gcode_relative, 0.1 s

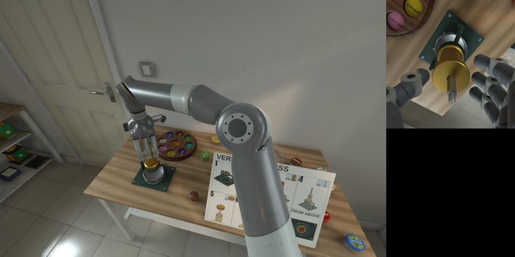R 489 450 209, 0 -1 -100, -88 -47 1, 68, tips 0 -46 176, 30 44 178, 0 45 178, -30 45 178. Base. Camera 25 170 724, 77 12 -62, 15 -99 0

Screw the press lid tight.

G91 G1 X0.0 Y0.0 Z0.0 A0.2 B0.0 C-0.2 S65.7
M100 (thumb) 0.0 3.6 0.0
M100 (index) 0.0 -1.7 -0.1
M100 (middle) 0.0 -3.6 0.3
M100 (ring) 0.0 -2.9 0.0
